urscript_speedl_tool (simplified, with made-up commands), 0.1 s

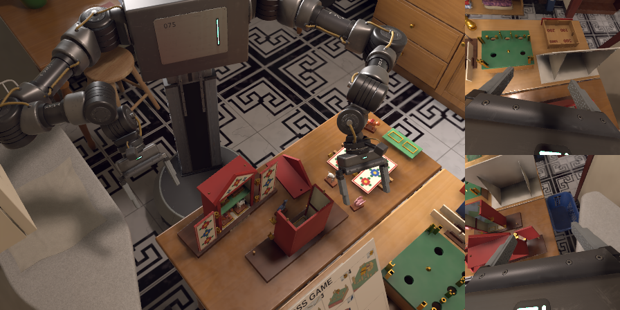R -217 973 571, 41 71 -57, -81 0 -58, 110. L 350 997 574, 22 70 -67, -95 0 -31, 110. Base. Camera 1314, -1 82 58, 100 1 0

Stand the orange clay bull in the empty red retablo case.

right: speedl(in_tool([0.000, 0.000, 0.000, 0.00, 0.00, 0.00]), a=5)
right: rq_move(0)
left: speedl(in_tool([0.000, 0.000, 0.000, 0.00, 0.00, 0.00]), a=5)
left: rq_move(0)
set_base([0.000, 0.000, 0.00])
